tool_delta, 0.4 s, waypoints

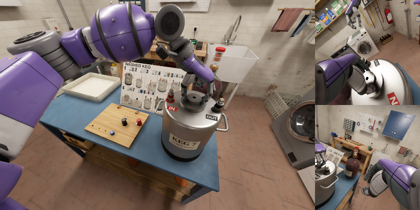R 405 131 138, -25 93 26, 21 -21 95, 20, tips 15 29 125, 24 64 125, 6 64 125, -10 40 66. L 125 226 282, 0 100 1, -98 0 22, 41, tips 18 -20 125, 24 -76 125, 6 -77 125, -10 -41 58. Base. Head 18 43. Camera 522, 0 68 74, 100 0 0

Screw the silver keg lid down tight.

R499499500501500500499t500500500i500500500m500501500r500500500 L500497499500501508506t498503499i500497500m500495500r500500502 B499500500
